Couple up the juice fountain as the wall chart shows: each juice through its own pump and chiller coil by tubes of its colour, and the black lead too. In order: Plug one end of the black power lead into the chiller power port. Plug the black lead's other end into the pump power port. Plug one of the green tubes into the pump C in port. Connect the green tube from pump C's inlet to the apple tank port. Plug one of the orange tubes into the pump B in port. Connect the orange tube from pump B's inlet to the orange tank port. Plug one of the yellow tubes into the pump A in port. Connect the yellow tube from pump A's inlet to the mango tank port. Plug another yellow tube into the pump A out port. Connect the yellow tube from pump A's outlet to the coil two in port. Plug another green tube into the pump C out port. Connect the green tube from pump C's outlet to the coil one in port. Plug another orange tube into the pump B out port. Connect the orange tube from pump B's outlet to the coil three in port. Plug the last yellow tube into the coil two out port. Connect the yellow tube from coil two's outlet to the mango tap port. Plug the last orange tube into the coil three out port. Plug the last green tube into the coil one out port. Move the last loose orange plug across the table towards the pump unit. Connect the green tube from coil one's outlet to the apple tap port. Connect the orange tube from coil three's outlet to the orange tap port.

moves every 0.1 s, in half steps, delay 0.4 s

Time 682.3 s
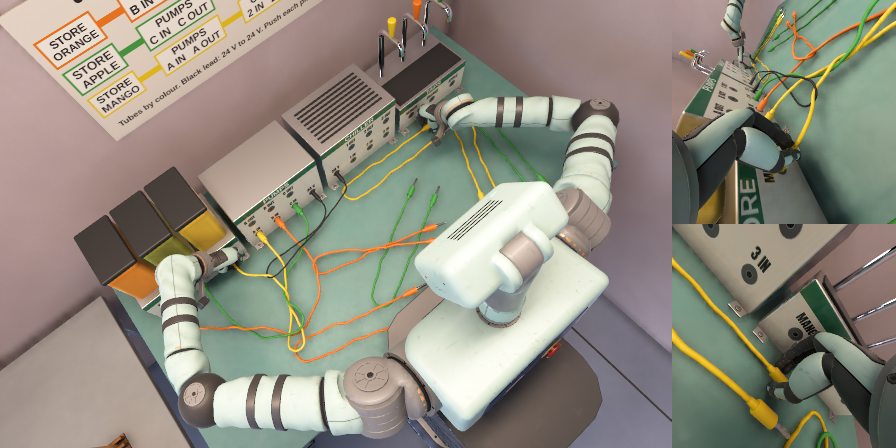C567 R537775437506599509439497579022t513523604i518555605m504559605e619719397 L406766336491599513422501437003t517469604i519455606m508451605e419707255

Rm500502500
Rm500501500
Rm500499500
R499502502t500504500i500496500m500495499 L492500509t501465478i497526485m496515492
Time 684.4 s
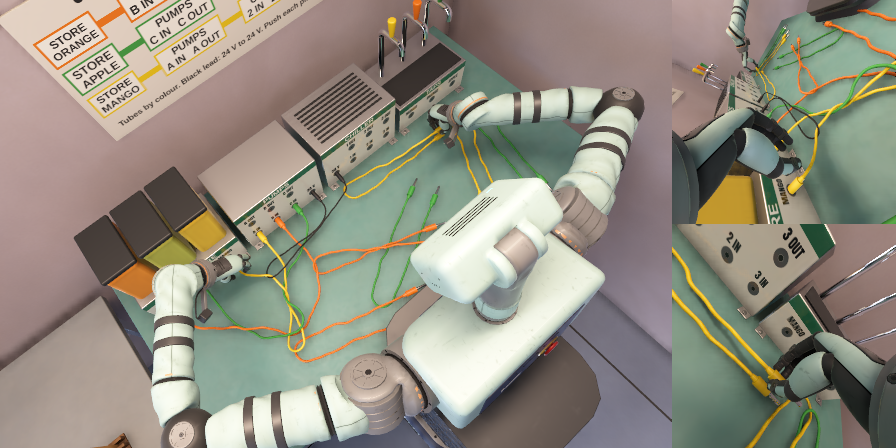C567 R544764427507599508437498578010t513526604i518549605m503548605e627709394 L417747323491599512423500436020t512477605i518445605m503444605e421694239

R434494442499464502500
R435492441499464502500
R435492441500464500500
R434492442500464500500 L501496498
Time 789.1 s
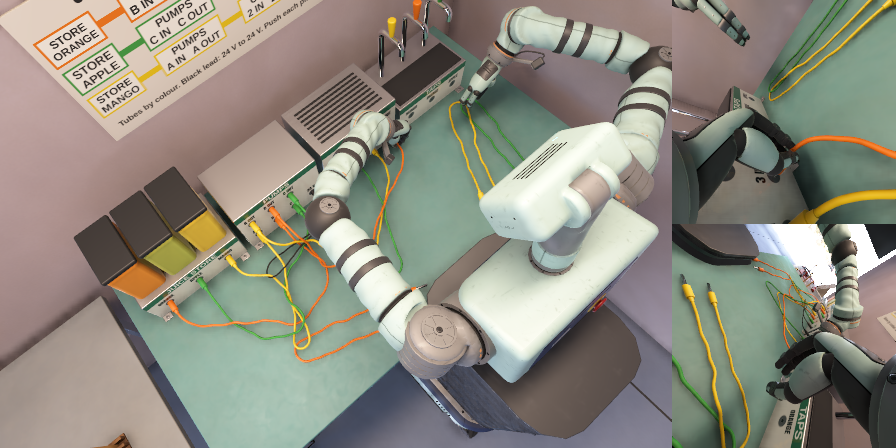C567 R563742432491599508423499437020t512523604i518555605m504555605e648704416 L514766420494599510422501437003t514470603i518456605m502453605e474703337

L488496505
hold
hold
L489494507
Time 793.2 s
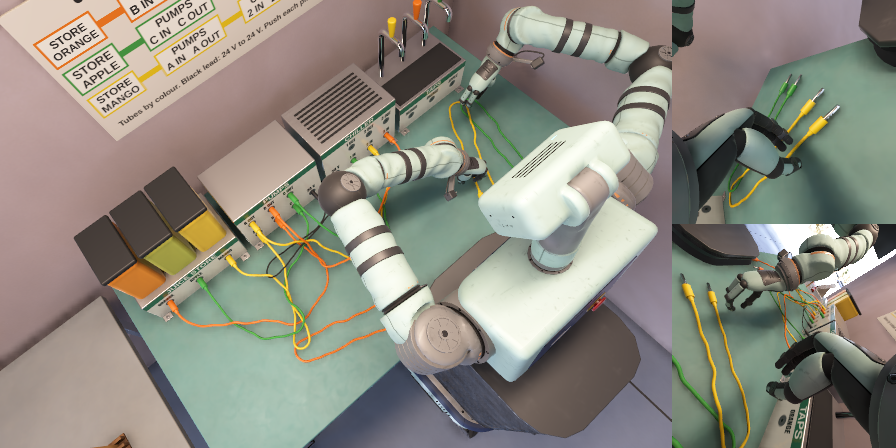C567 R563742433491599508423498437020t512523604i518555605m504555605e648704416 L559765388498599511404501472020t512477605i518444605m504445606e483689342

L502498494
hold
hold
L500506497502500501500
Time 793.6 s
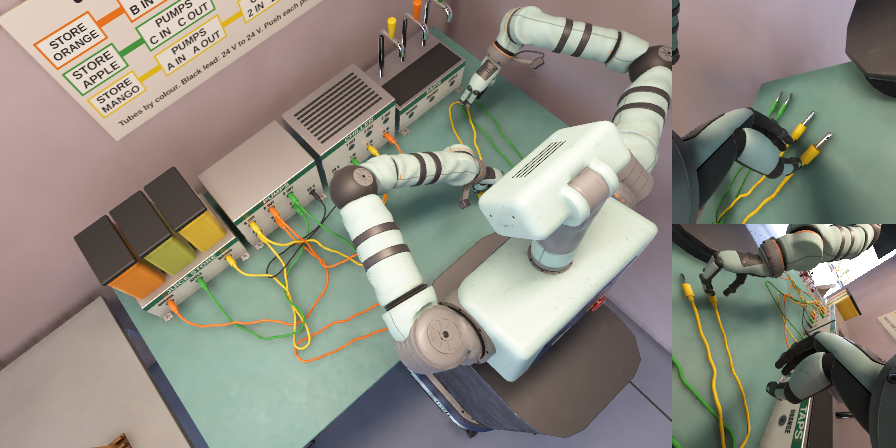C567 R563742433491599508423498437020t512523604i518555605m504555605e648704416 L568767381499600510402501480020t512477605i518444605m504445606e488689345

L500516497
L500526497
L500534497
L500528497
L500516497
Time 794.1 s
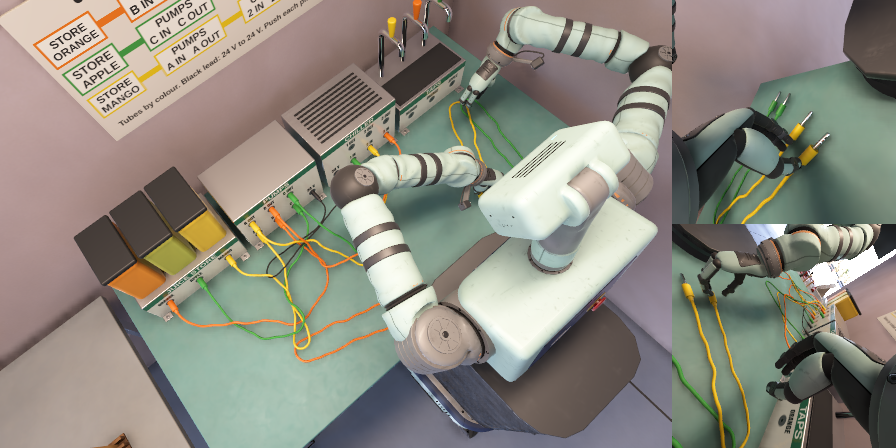C567 R563742433491599508423498437020t512523604i518555605m504555605e648704416 L569768381499599510402501480020t512477605i518444605m504445606e489689345

L500506497
L500500497
hold
hold
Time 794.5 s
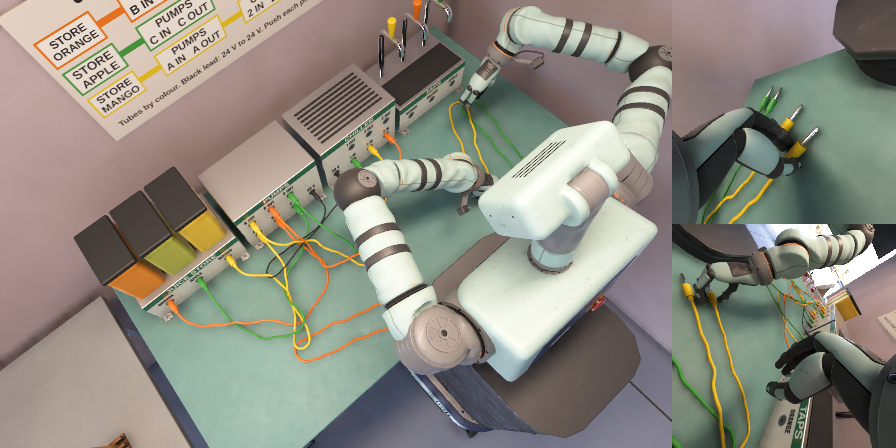C567 R563742433491599508423499437020t512523604i518555605m504555605e648704416 L569774381499599510402501480020t512477605i518444605m504445606e490694346

Lt500495500i500504500m500506500
hold
Lt500495500i500505500m500506500
Lt500499500i500506500m500501500
hold
Lt501496499i500503499m500503499
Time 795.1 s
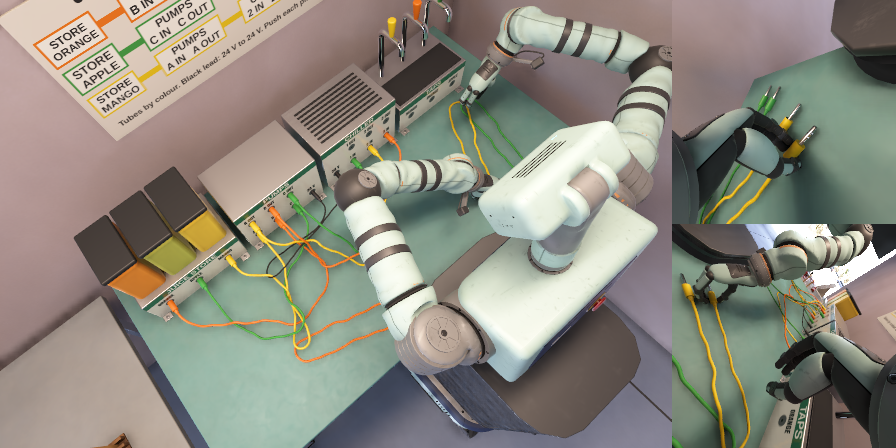C567 R563742433491599508423499437020t512523604i518555605m504555605e648704416 L569775380499599510402501480020t512477605i518445605m504445606e490694346

Lt501488496i499506497m500506497
Lt502481494i499510496m500508497
Lt502479493i499512496
Lt502480493
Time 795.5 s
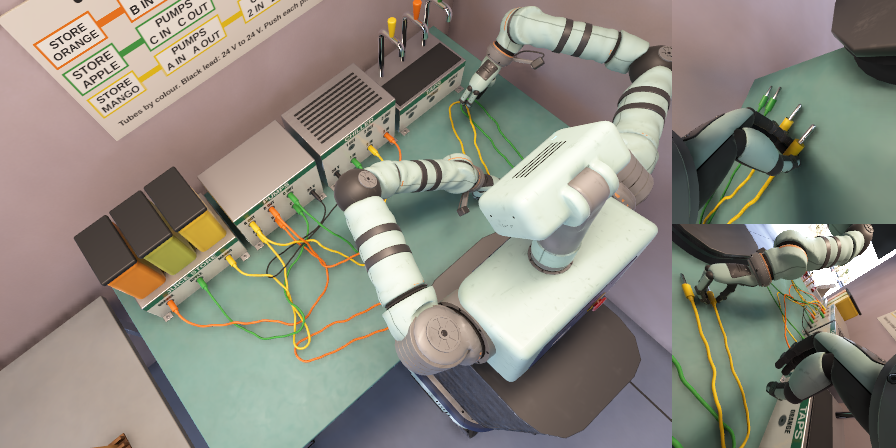C567 R563742433491599508423498437020t512523604i518555605m504555605e648704416 L569775380499599510402501480013t512474605i518449606m503449606e490694346

Lm501508497
Li500512495
L498492499500502500500
L497480497
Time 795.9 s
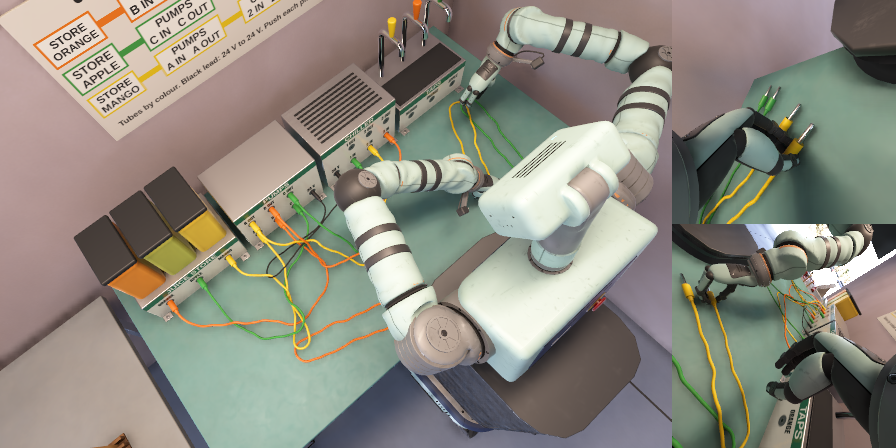C567 R563742432491599508423498437020t512523604i518555605m504555605e648704416 L569775380499599510402501480010t513472604i517450605m503450606e490694346

L497472495500510500500
L498472490502522501500
L495480488500532500500
L492490488498536499500
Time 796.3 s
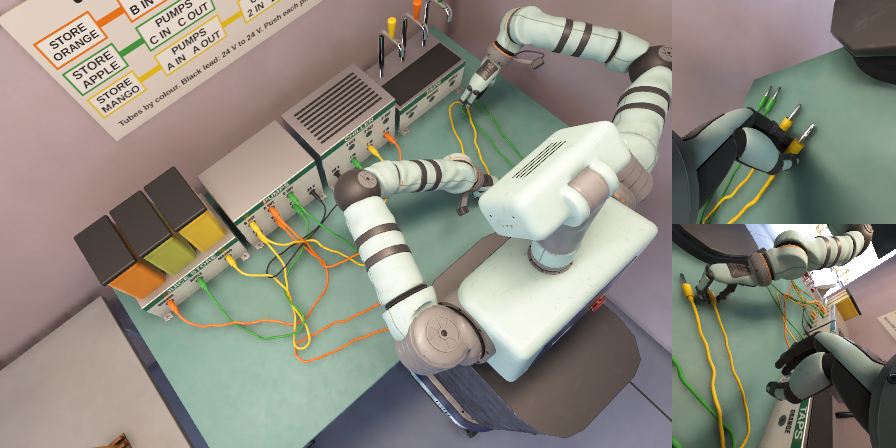C567 R563742433491599508423498437020t512523604i518555605m504555605e648704416 L568775381499599510402501480010t513472605i518450605m504450606e490694346

L492496488500536500500
L492498488500536500500
L492498488500536500500
L492498488500536500500
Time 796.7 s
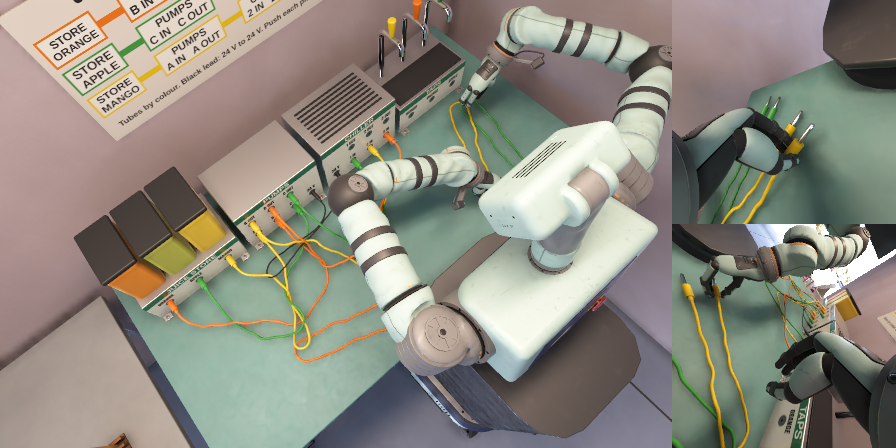C567 R563742432491599508423498437020t512523604i518555605m504555605e648704416 L568770380499599511400500492010t513472605i518450605m504450606e486697344

L492498488500536500500e509514505
L492498488500536500500
L493496489500536500500
L495496488500536500500
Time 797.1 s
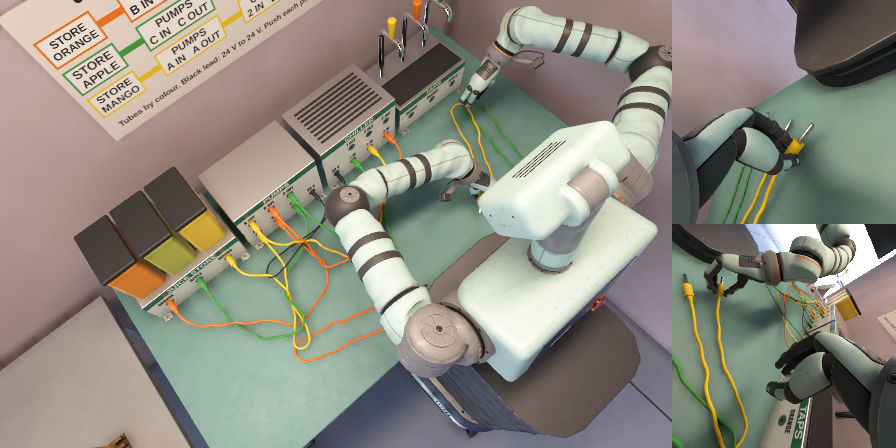C567 R563742433491599508423498437020t512523604i518555605m504555605e648704416 L566770377503599510403501524010t513472605i518450605m504450606e484706343

L493498486500536500500
L492498488502536501500
L492498488502536501500
L492498488499536502500
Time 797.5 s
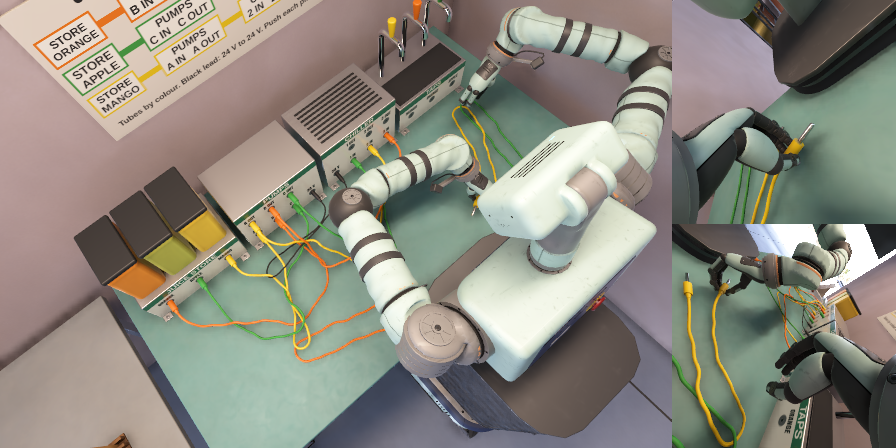C567 R563742433491599508423499437020t512523604i518555605m504555605e648704416 L564770375506599509413501550010t513472605i518450605m504451606e486709344

L493498489499536502500
L493496489500536500500e522492508
L492496488500536500500
L492498488502536501500
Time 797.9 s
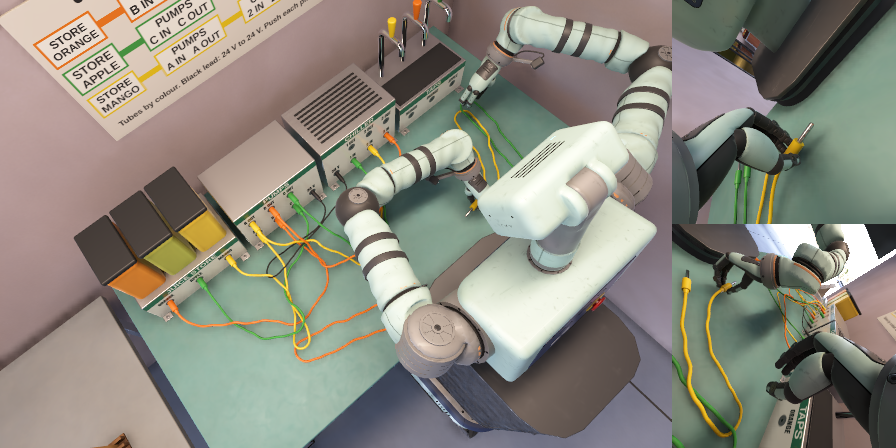C567 R563742433491599508423499437020t512523604i518555605m504555605e648704416 L563770373508599507428501570009t513472605i518450605m504451606e489711345

L493498486502536501500t500481492i499511496
L492498488500536500500
L492498488500536500500
L493496489502536501500
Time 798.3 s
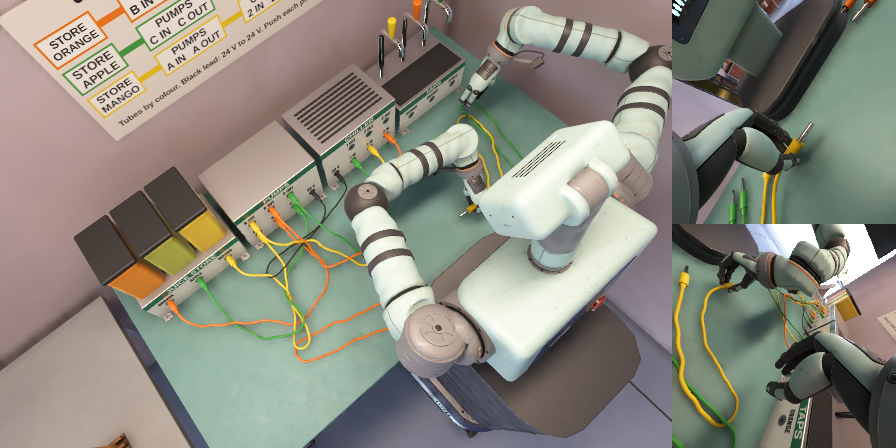C567 R563742433491599508423498437020t512523604i518555605m504555605e648704416 L561770371510599504454501589009t513472605i518450605m504451606e494710346

L493496489500536503500
L493498486499536502500
L492498488500536500500
L492498488500536500500
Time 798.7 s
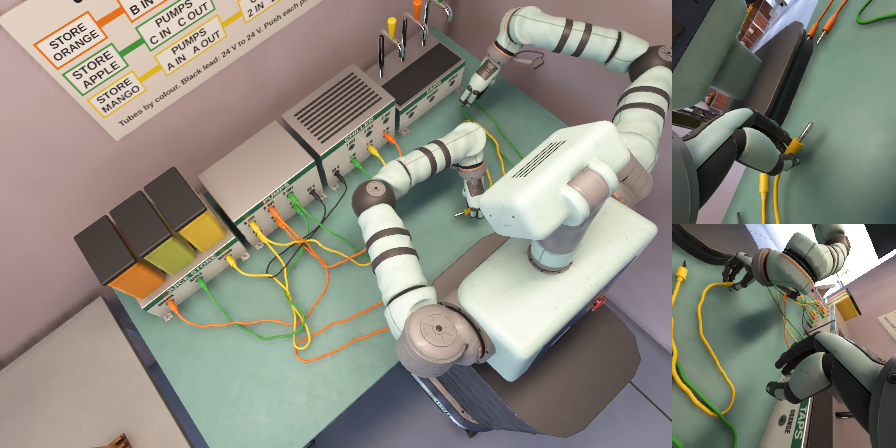C567 R563742433491599508423498437020t512523604i518555605m504555605e648704416 L559770368511599501481501598009t513472604i518450605m504451606e498710348

L495506488500532500500
L495518491500526500500
L498522493500516500500
L498520496502506501500
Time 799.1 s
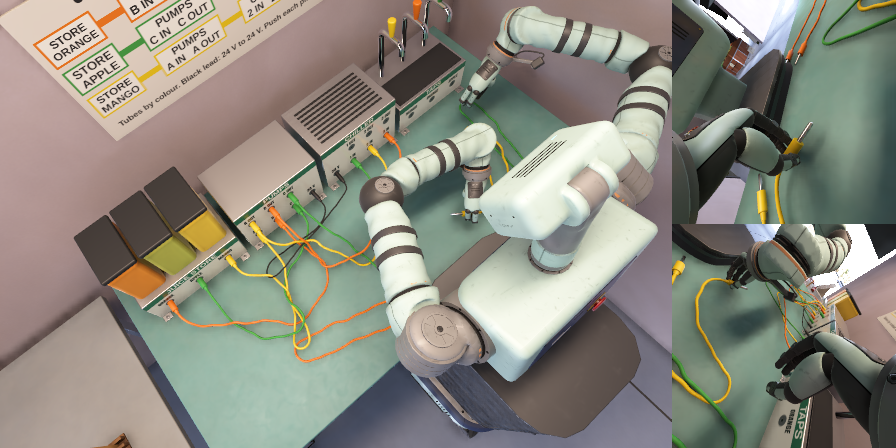C567 R563742433491599508423498437020t512523604i518555605m504555605e648704416 L558770366510599498505501600009t513472604i518450605m504451606e502708349

L498514496502502501500
L500504497
hold
hold
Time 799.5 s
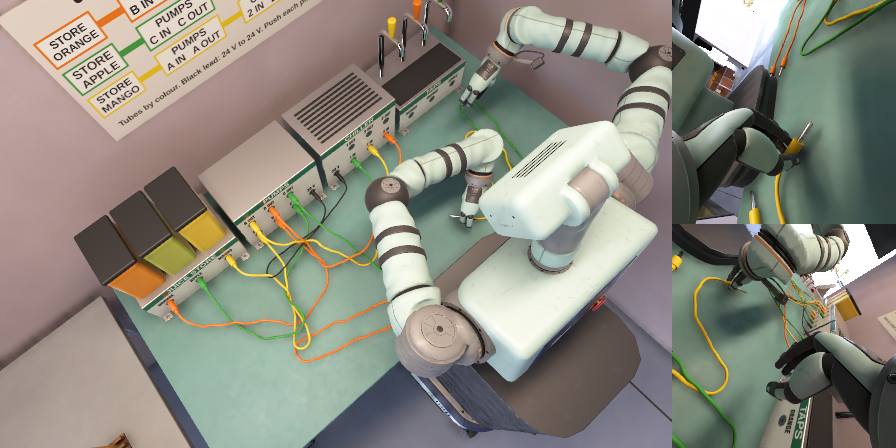C567 R563742433491599508423498437020t512523604i518555605m504555605e648704416 L556774364510599496528501596009t513472604i518450605m504451606e504710349

L500498497
hold
Lt499481493
hold
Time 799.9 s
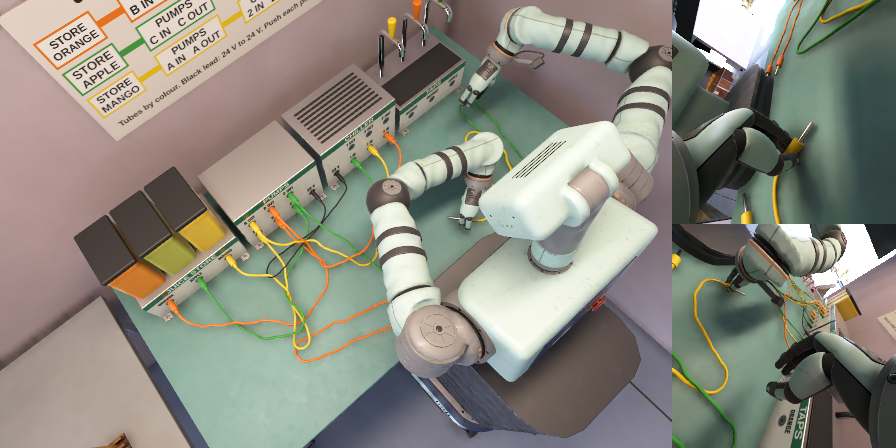C567 R563742432491599508423499437020t512523604i518555605m504555605e648704416 L556775364510599496529501596009t513472604i518450605m504451606e505712349

hold
hold
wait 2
Lt499486495i500508497m500505497
Lt500495499i500503499m500502499
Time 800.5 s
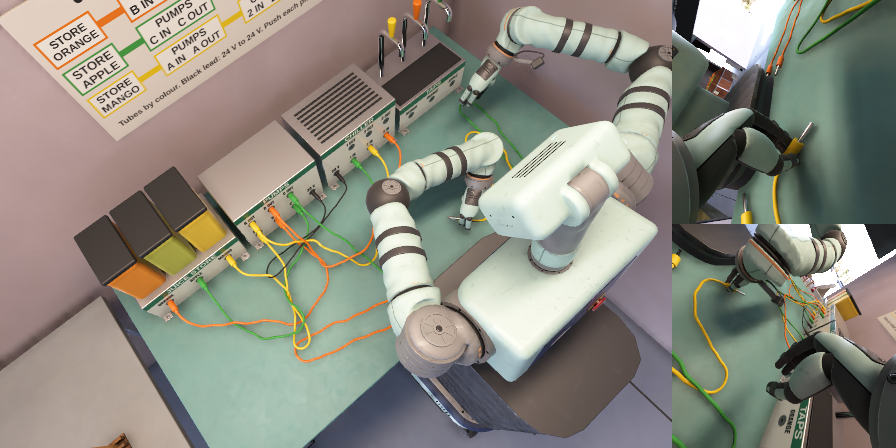C567 R563742433491599508423498437020t512523604i518555605m504555605e648704416 L556775364510599496529501596010t513472604i518450605m504451606e505712349

Lt500501500i500499500m500499500
Lt500501500i500499500m500499500
Lt500501500i500498500m500498500
Lt499502500i500497500m500497500
Lt499505500i500494500m500493500
Lt499512500i500488500m500488500
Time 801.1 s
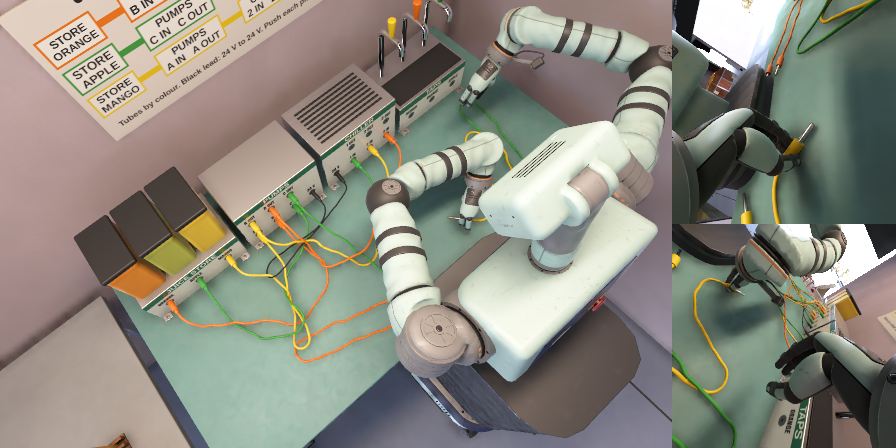C567 R563742433491599508423498437020t512523604i518555605m504555605e648704416 L556775364510599496529501596012t513474605i518449605m504450606e505712349

Lt499515499i499485499m500488500
Lt500514499i499486499
Lt500505500i500494500
Lt500498500i500502500
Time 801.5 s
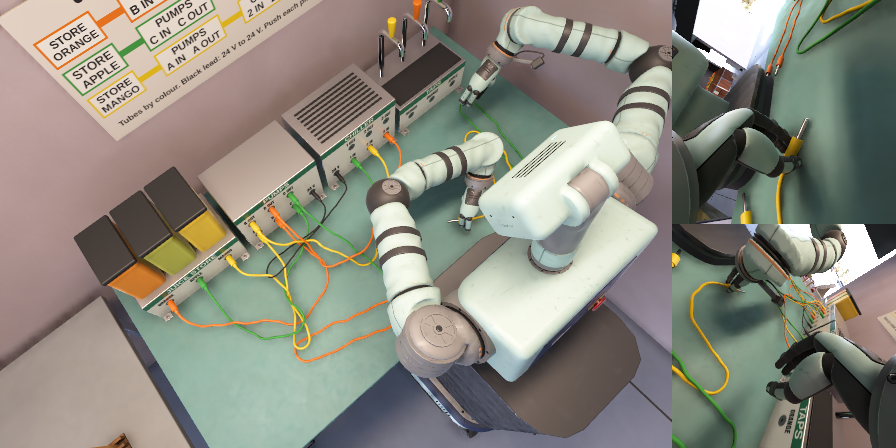C567 R563742433491599508423498437020t512523604i518555605m504555605e648704416 L556775364510599496529501596018t513476605i518445605m504447606e505712349

L500496497i500505501
hold
Lt500498500
hold
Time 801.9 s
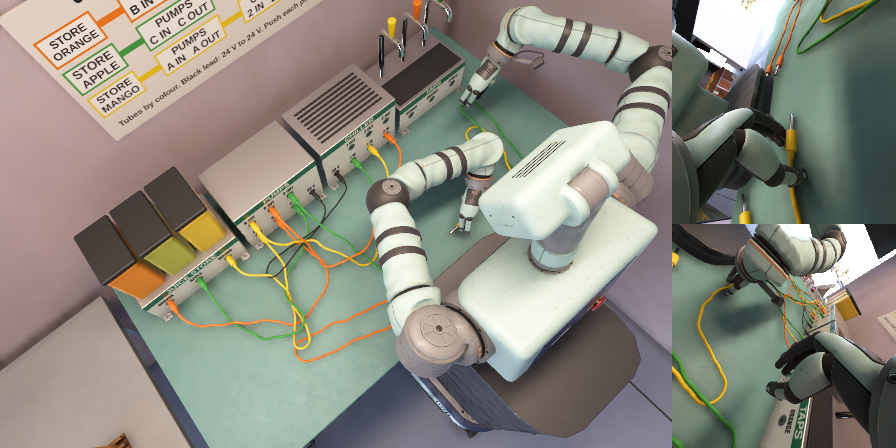C567 R563742433491599508423498437020t512523604i518555605m504555605e648704416 L556776364510599496529501596046t513491604i517430605m504435606e505712349

hold
hold
hold
hold
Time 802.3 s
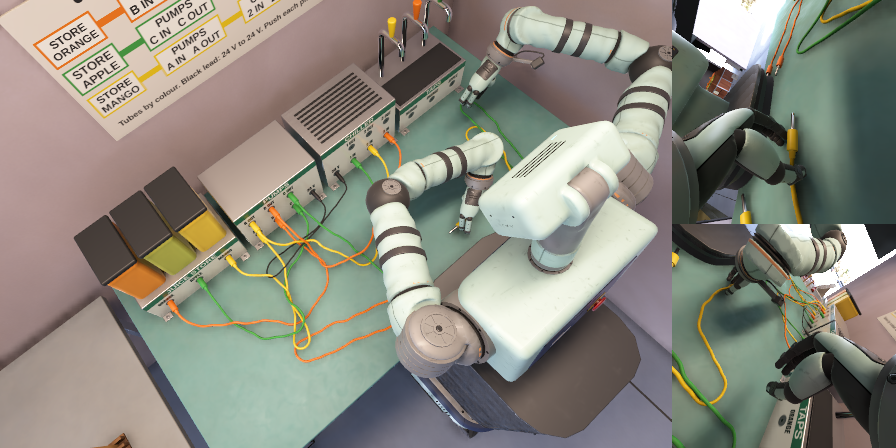C567 R563742433491599508423498437020t512523604i518555605m504555605e648704416 L556775364510599496529501596040t513487604i517434606m504435606e505712349

L500496497
L500488497
L501476498
L501458498
L500446497
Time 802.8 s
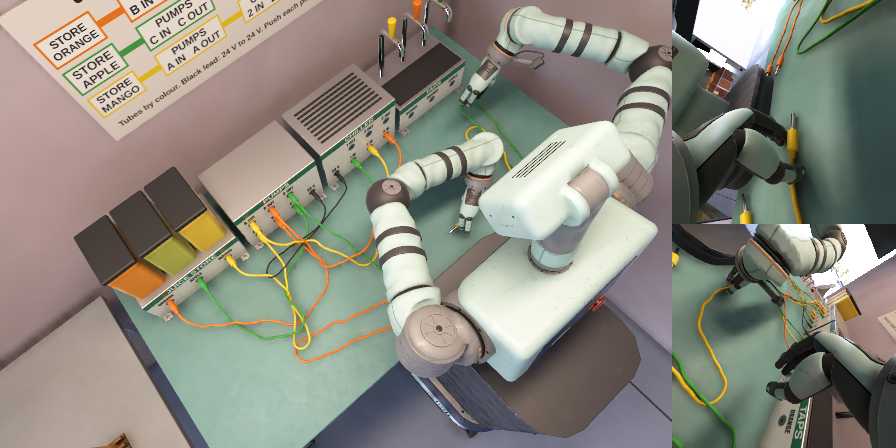C567 R563742433491599508423498437020t512523604i518555605m504555605e648704416 L556775364510599496529501596040t513487604i517435606m504435606e505712349

L500454497
L500468497
L500482497
hold
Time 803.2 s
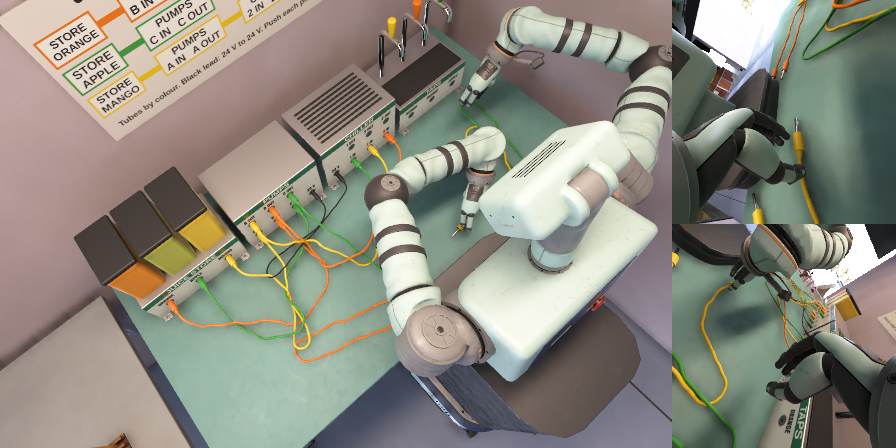C567 R563742433491599508423498437020t512523604i518555605m504555605e648704416 L556769364510599496529501596040t513487604i517435606m504435606e504708350

hold
hold
hold
L498498499
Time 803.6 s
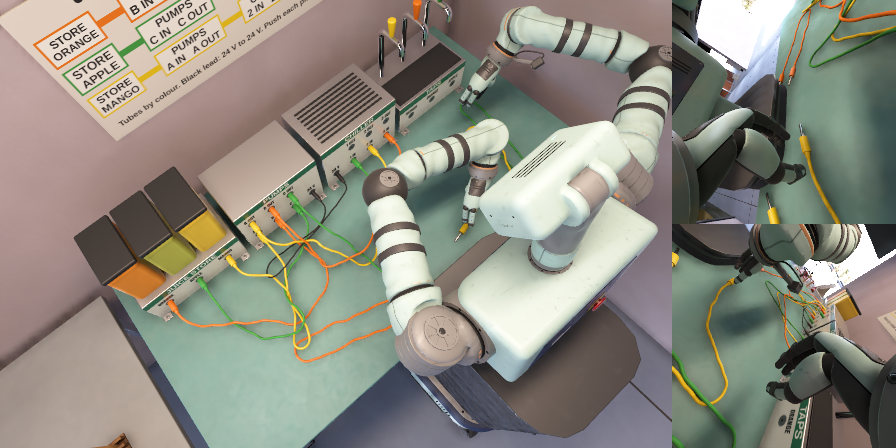C567 R563742433491599508423498437020t512523604i518555605m504555605e648704416 L556763364510599496529501596040t513487604i517435606m504435606e503702350

L497498497
hold
L500498497
hold
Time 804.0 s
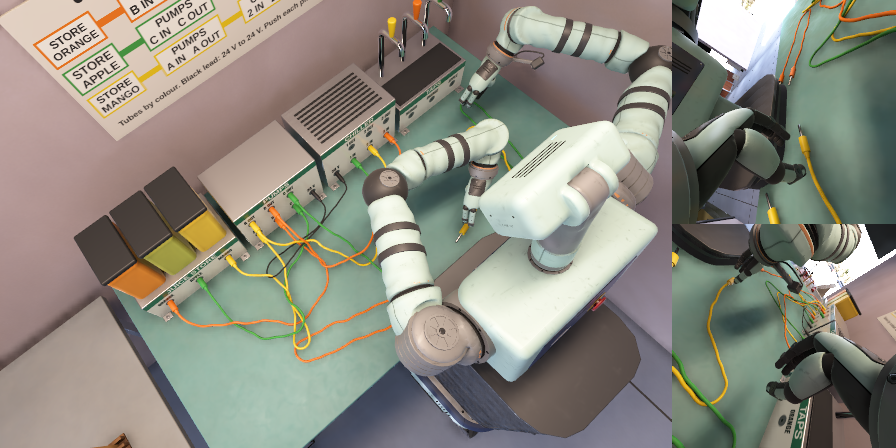C567 R563742433491599508423498437020t512523604i518555605m504555605e648704416 L556763364510599496529501596040t513487604i517435606m504435606e503702350

hold
R499500489500494500500 L500488497e496504499
R498502483500490500500 L498484499e493518496
L498490499e497518497
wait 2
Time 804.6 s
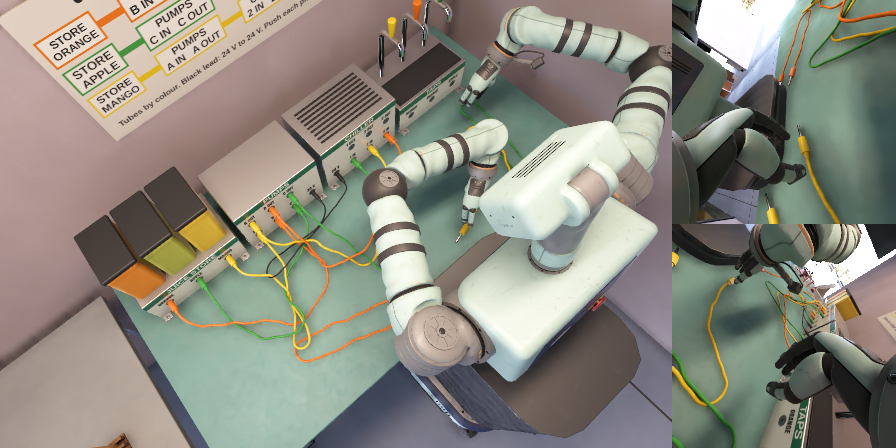C567 R563742433491599508423498437020t512523604i518555605m504555605e648704416 L556763364510599496529501596040t513487604i517435606m504435606e503702350

R499500489500494500500 L500494500503498500500e499480502
R498502480500488500500 Le500476503
hold
hold
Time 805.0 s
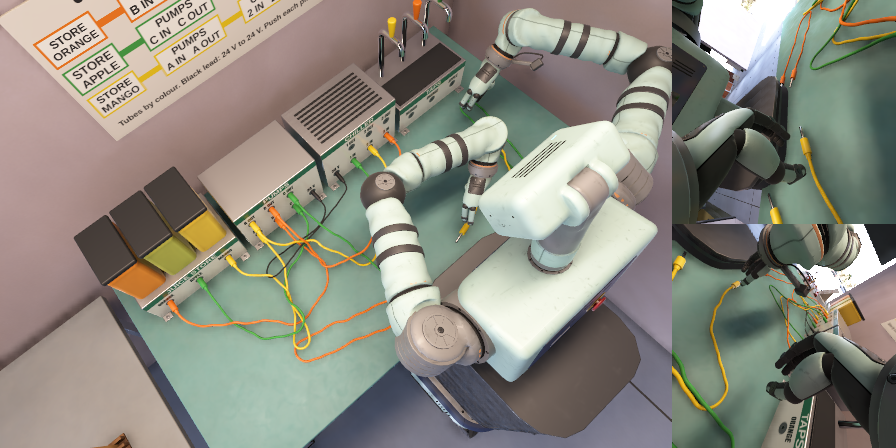C567 R562742431491599508425498433020t512523604i518555605m504555605e648705416 L556761365510599496529501596040t513487604i517435606m504435606e502705350

hold
R499498489500494500500 L498492499501500498500
R498502483500490500500 L497490500e496504499
R497500487500492500500 L498494499
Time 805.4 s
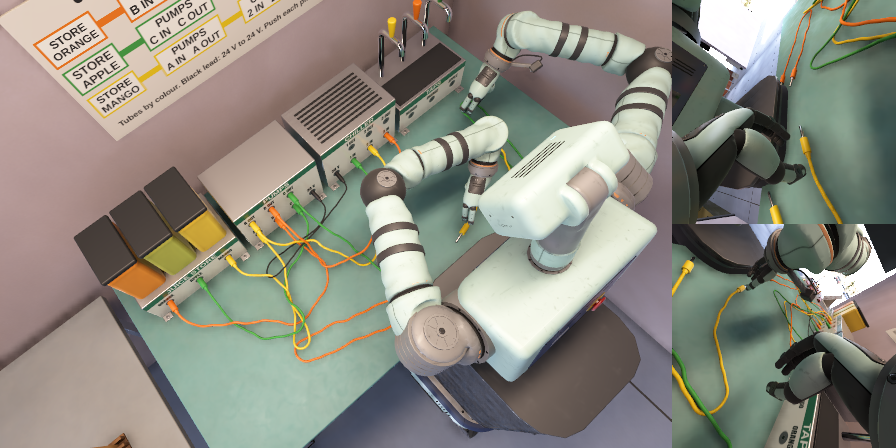C567 R562743429491599507429498429020t512523604i518555605m504555605e647706416 L556761365510599497528500596040t513487604i517435606m504435606e502702350

R499498494
hold
hold
R499498489500496500500 L500494497
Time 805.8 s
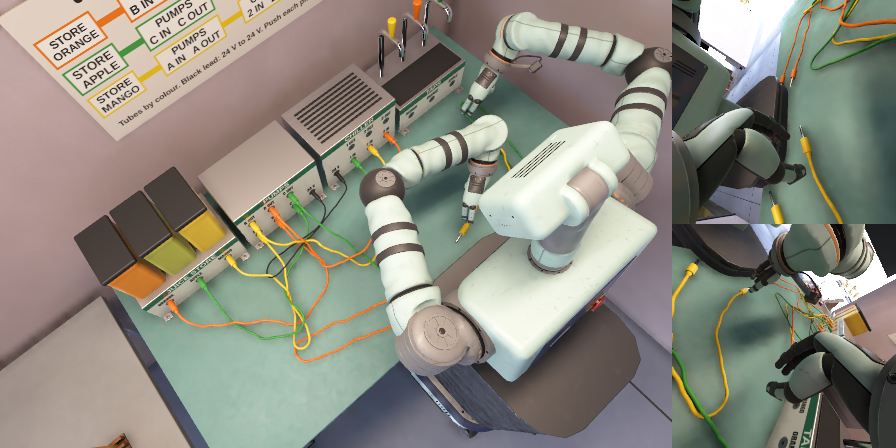C567 R562743427490599507432498427020t512523604i518555605m504555605e647706417 L556760365510599498528499596040t513487604i517435606m504435606e502702350

R498500483501492498500 L500492497
R499500489501494498500
R499498494
hold
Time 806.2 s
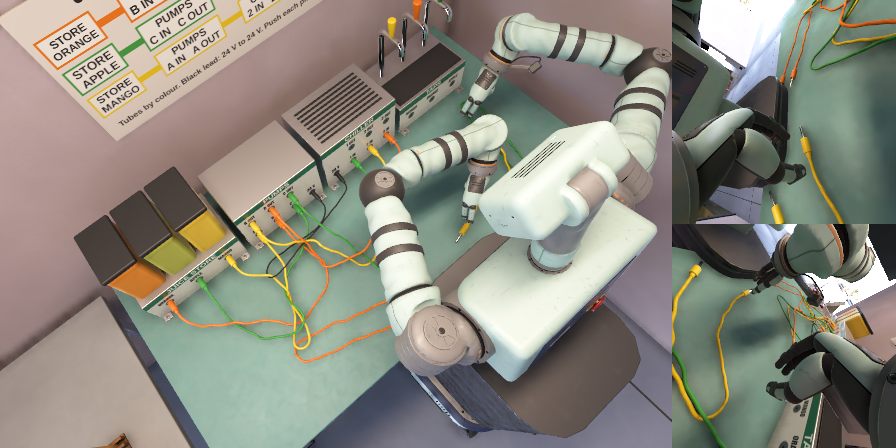C567 R562744427490599506433498426020t512523604i518555605m504555605e647706417 L556760365511599498528499596040t513487604i517435606m504435606e502702350

hold
R499500489500494500500 L498494499503500500500e497508497
R498502483500488500500
R499500486 L500496497
hold
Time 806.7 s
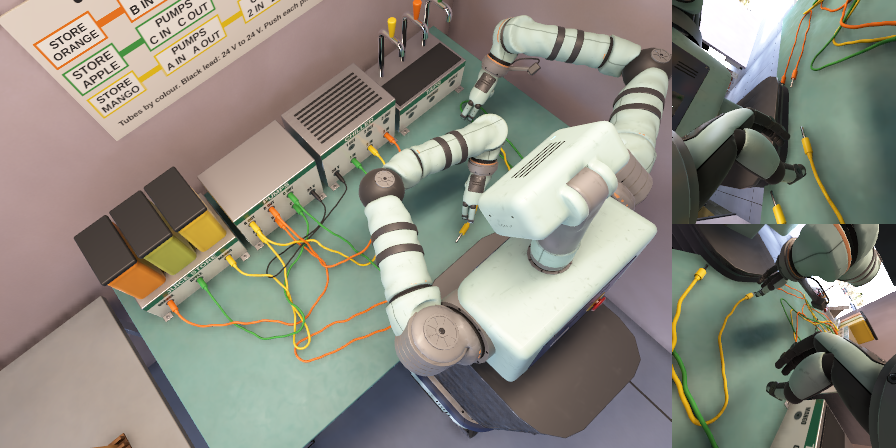C567 R562744425491599506436499423020t512523604i518555605m504555605e646707417 L556759365511599498528499596040t513487604i517435606m504435606e502702350

hold
R499500492500494500500 L500492500501498498500
R498502483500490500500
hold
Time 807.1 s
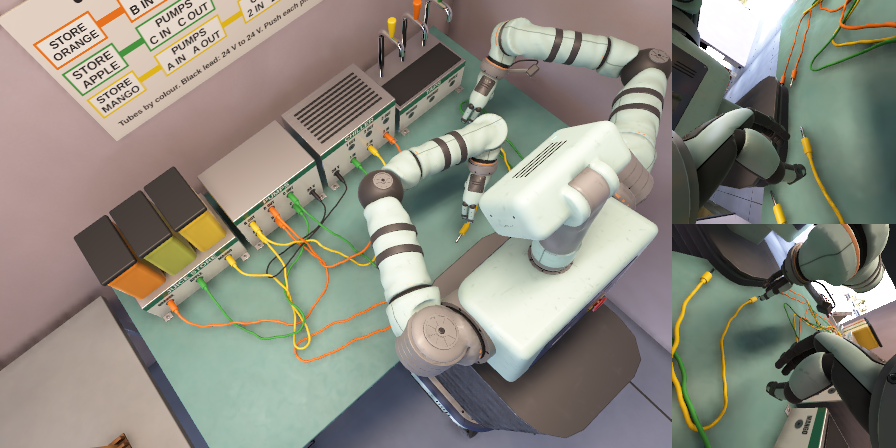C567 R562745422490599506440499420020t512523604i518555605m504555605e646707417 L556759365511599499528498596040t513487604i517435606m504435606e501703349

R499498494500498500500
hold
hold
R501498490502494501500 L500488497503500500500e496514499
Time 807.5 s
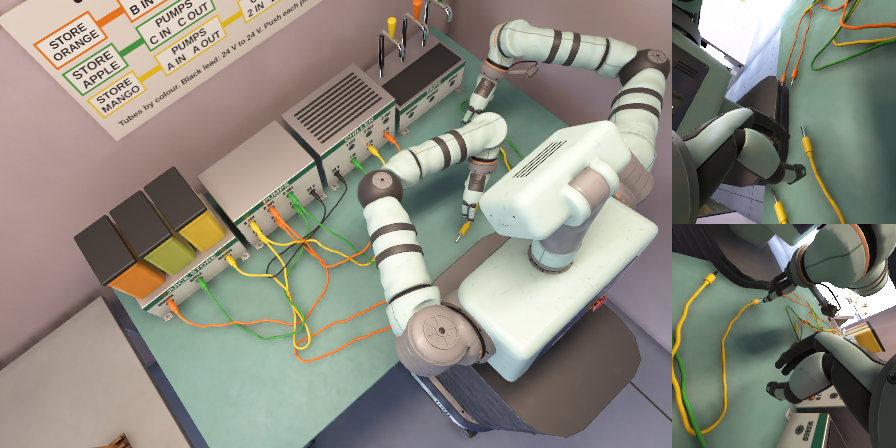C567 R562745421490599505443499418020t512523604i518555605m504555605e645708417 L556758366511599499527497596040t513487604i517435606m504435606e501702349

R498500483502490501500 Le494518498
R497500487500494500500 L498494496
hold
hold
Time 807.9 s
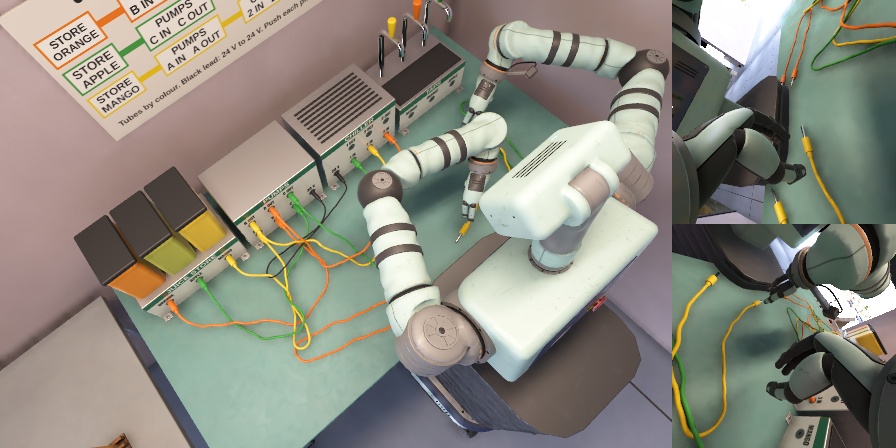C567 R562746420490599505445499417020t512523604i518555605m504555605e645708417 L556758366511599500527497596040t513487604i517435606m504435606e501703349

R501498490500494500500 L500492497e503464503
R498500483500490500500 Le503456503
R499500486500492500500
hold
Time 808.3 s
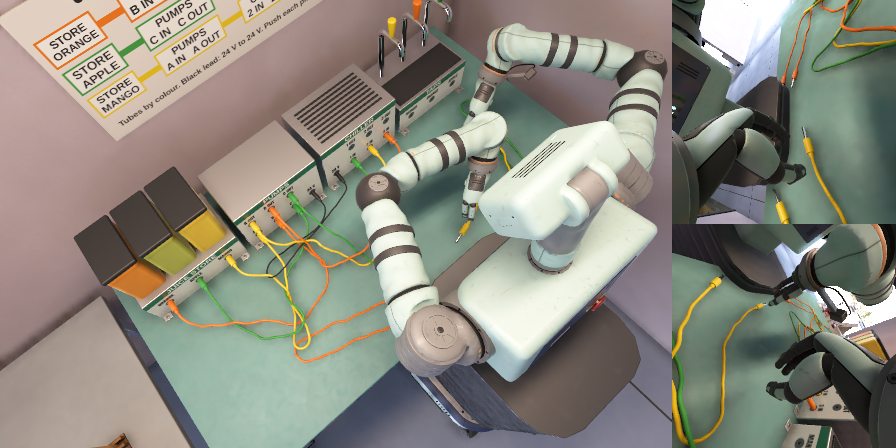C567 R561746419489599505448499415020t512523604i518555605m504555605e644709418 L555757366511599501527496596039t513487604i517435606m504435606e500705349

hold
hold
R499500492500496500500 L491496495502494501500
R498502480500488500500 L481494492502486501500
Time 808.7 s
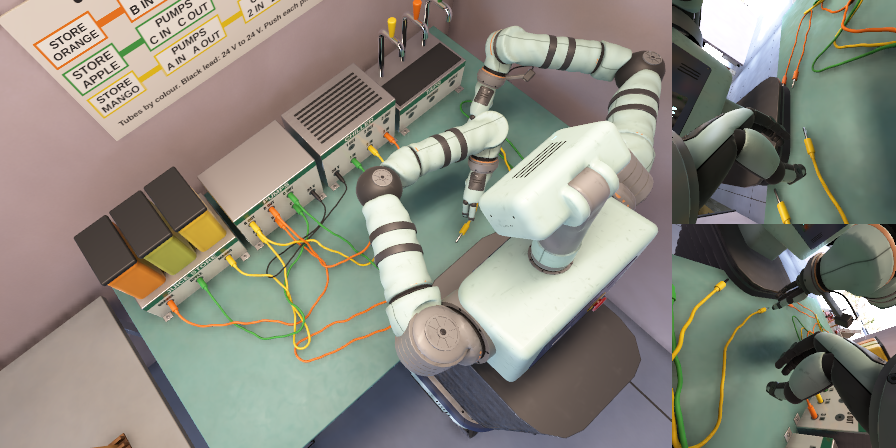C567 R561747417489599504453498412020t512523604i518555605m504555605e644710418 L555756366511599501527496596039t513487604i517435606m504435606e500699349

R496506468501478498500 L466492487500476500500
R495510456501470498500 L452492486498470499500
R494512451500466500500 L447492485498466499500
R495514449500466500500 L446490484500464500500
R497512448500466500500 L446490484500464500500
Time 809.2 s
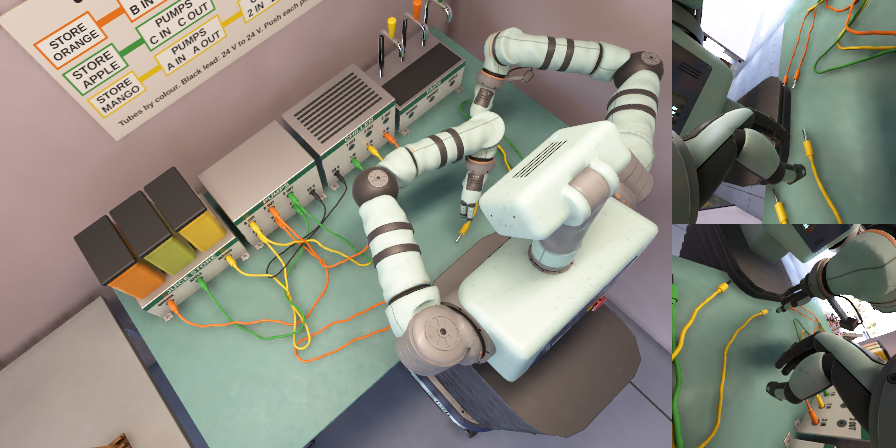C567 R561747416489599503455498411020t512523604i518555605m504555605e643710418 L554756365511599502524496597039t513487604i517435606m504435606e497699349

R495512449500466500500 L447490482497464500500
R495514449500464500500 L447490482497462500500
R495514449498464499500 L446490484500462500500
R495512449501466498500 L446490484500464500500
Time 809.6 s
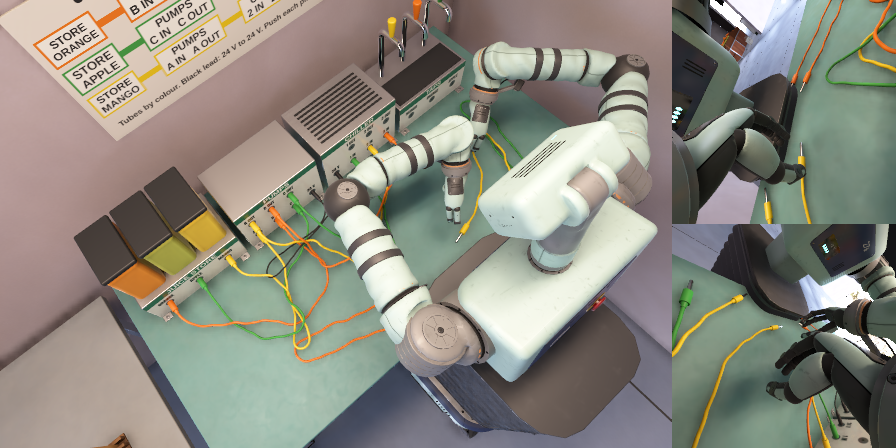C567 R560751405489599501480499402020t512523604i518555605m504555605e638714420 L542754362511599505496496600039t513487604i517435606m504435606e482699342

R495512449501466498500 L447492482498466499500
R495512449500466500500 L447492482498464499500
R495514449500466500500 L446490484497464500500
R495514449500464500500 L446490484497464500500
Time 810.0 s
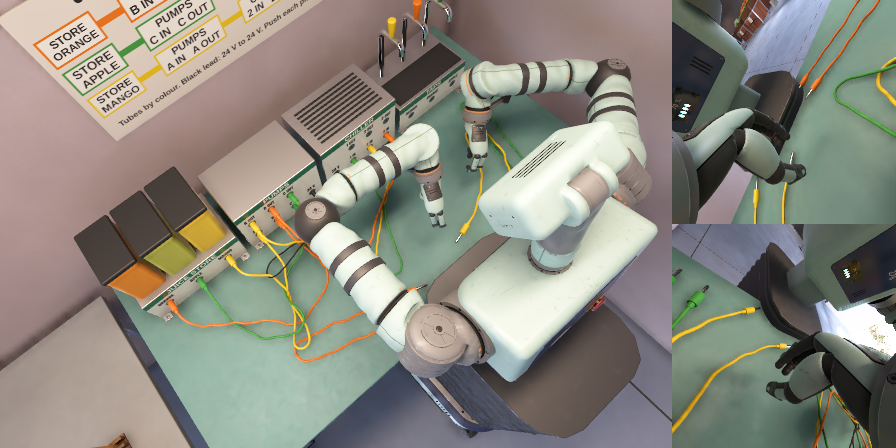C567 R559754394489599498508499400020t512523604i518555605m504555605e630718421 L530752359509599507467496594039t513487604i517435606m504435606e468699332

R495514449500464500500 L449490483500464500500
R495512449500466500500 L447490485500464500500
R495512449500466500500 L446492484498464499500
R497514451500466500500 L449490483500464500500
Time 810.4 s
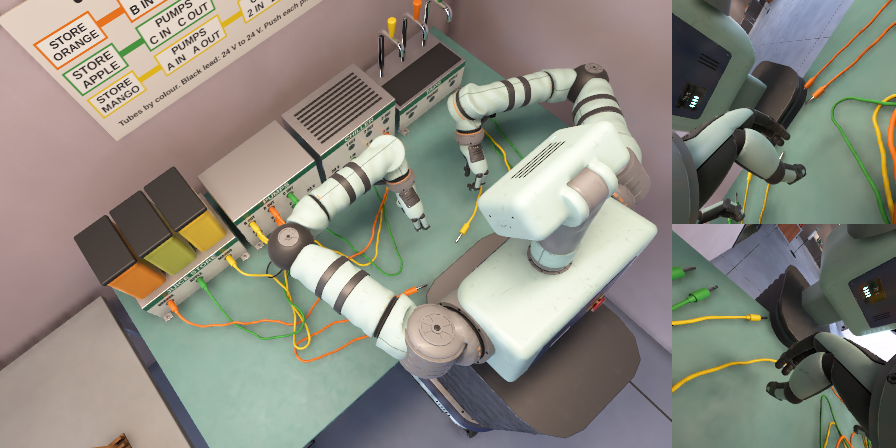C567 R558757384490599496531499405020t512523604i518555605m504555605e621722422 L519751356508599509445497584039t513487604i517435606m504435606e457698319

R497514451500466500500 L449490483500464500500
R496512452500466500500 L447490485498464499500e483484439
R496512455500468500500 L447490485498464499500
R497510466500478500500 L447490485500464500500
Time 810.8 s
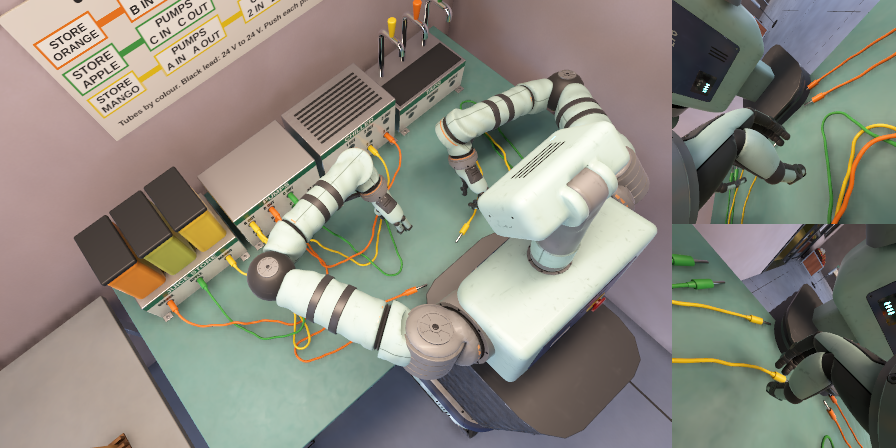C567 R557761373492599494556500417020t512523604i518555605m504555605e608726422 L507749353506599510424498565039t513487604i517435606m504435606e449697304

R499508479500488500500 L449492483500464500500
R500504490500494500500 L449490483500464500500
L449490486500464500500
R503498500 L449490486500462500500
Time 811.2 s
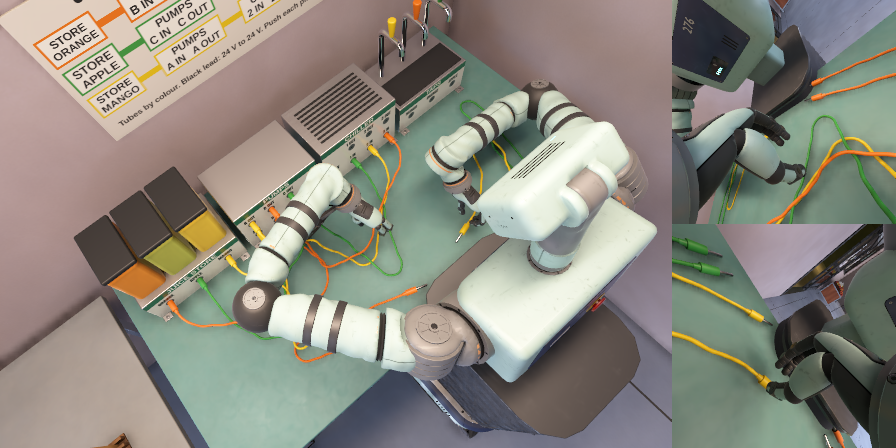C567 R556765361494600492577500437020t512523604i518555605m504555605e595730419 L493748349503599511407499537039t513487604i517435606m504435606e445694290

Re504508498 L447490485500462500500
L447490485500464500500
L450490485500464500500
L449490486500464500500
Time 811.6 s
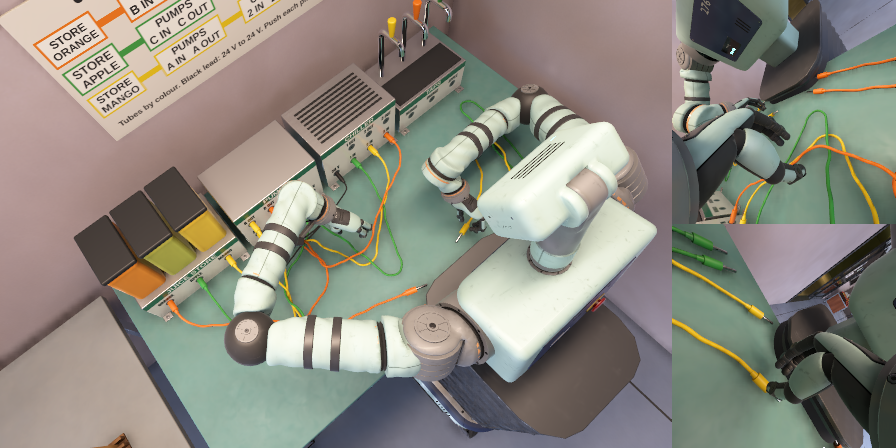C567 R555767358495600492581499442020t512523604i518555605m504555605e592731418 L481746346501599512400499510039t513487604i517435606m504435606e444692276

L449490486500464500500
L449490486500464500500
L447490485500464500500
L450490485500464500500
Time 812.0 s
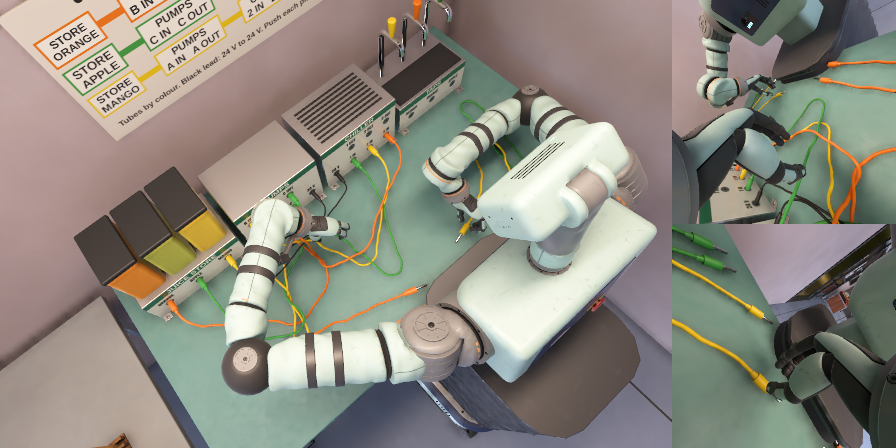C567 R555767358495600492581499442020t512523604i518555605m504555605e592732417 L469744343498599511402500481039t513487604i517435606m504435606e445690265

L455490486502466501500
L465492489502474501500
L478494492499484502500
L490496497
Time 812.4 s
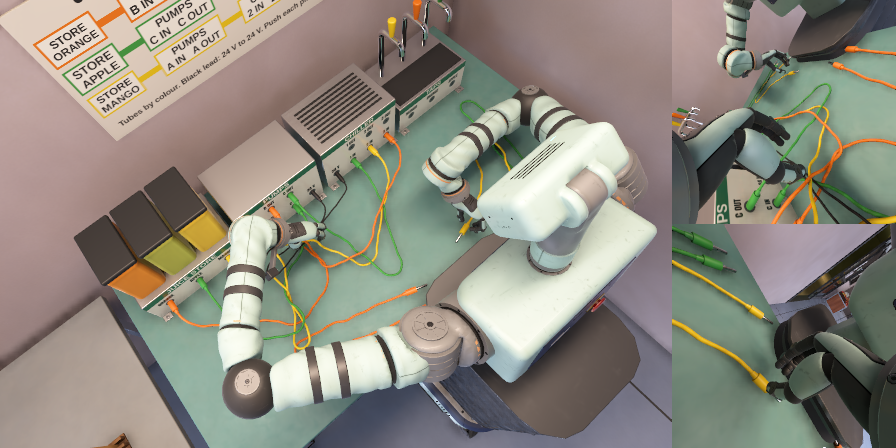C567 R555767358495600492581499441020t512523604i518555605m504555605e592732417 L457743340495599510411501454039t513487604i517435606m504435606e447687257

hold
hold
hold
hold
